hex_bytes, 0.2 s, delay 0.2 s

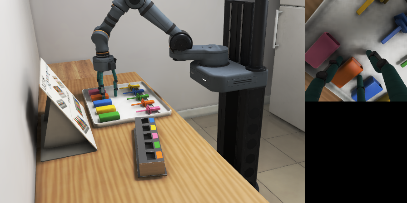R -253 546 1478, 0 100 0, 95 0 30, 72. Base. Camera 568, -2 37 93, 100 4 0

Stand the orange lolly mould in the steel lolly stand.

8008008008008008009DD800800800
